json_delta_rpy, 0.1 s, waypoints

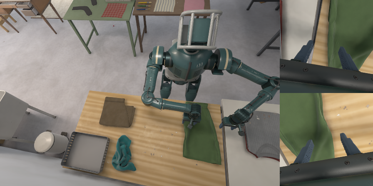R 430 52 978, 14 -1 -99, -1 -100 0, 69. L 433 305 983, 13 0 -99, 0 -100 0, 66. Base. Camera 715 -148 2035, -41 -17 -90, -15 98 -11

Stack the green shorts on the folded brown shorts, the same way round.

{"right": {"position": {"x": 4.4, "y": 0.5, "z": -10.9}, "rotation": {"roll": 0.4, "pitch": 0.4, "yaw": 0.0}, "grip": 0.60}, "left": {"position": {"x": 4.1, "y": -1.5, "z": -10.9}, "rotation": {"roll": 0.0, "pitch": -0.5, "yaw": -0.1}, "grip": 0.56}, "base": {"forward": 0.0, "left": 0.4, "turn_left": 0.0}}
